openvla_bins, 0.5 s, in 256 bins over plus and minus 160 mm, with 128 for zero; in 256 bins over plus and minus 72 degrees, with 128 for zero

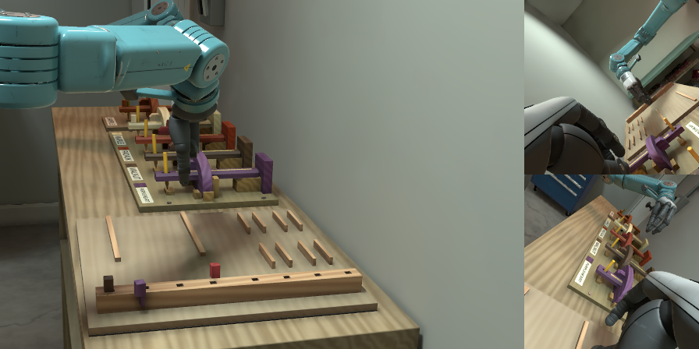R -115 -4 1136, -5 95 32, -4 -32 95, 16, tips 15 26 125, 15 69 125, 6 44 75. L -148 -167 1463, 16 96 -23, -33 27 90, 5, tips 16 -37 125, 21 -56 125, 4 -57 125. Base. Camera 424, 4 -96 -28

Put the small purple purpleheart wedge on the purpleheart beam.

129 161 41 130 102 120 34 128 128 128 128 126 128 128 128 127 128 128 128 128 128 128 15 128 128 128 128 128 128 128 128 128 128 128 128
